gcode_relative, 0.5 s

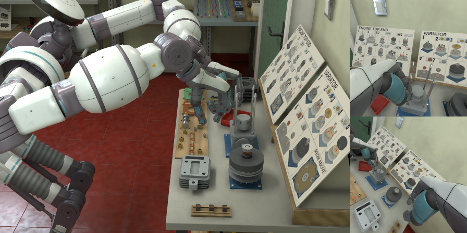R 719 -445 287, 0 0 -100, 94 34 0, 8, tips 21 38 153, 23 79 154, 9 54 93. L 815 -108 160, 25 -51 -83, -90 -43 0, 0, tips 22 -46 153, 24 -72 155, 9 -56 78. Base. Camera 686 -1513 896, -5 87 -49, 100 5 -1

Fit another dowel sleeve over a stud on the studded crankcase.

T1 G91 G1 X0.0 Y0.0 Z0.0 A0.0 B0.0 C0.0 S8.0
T2 G91 G1 X0.0 Y0.0 Z-60.8 A0.0 B0.0 C0.0 S0.2
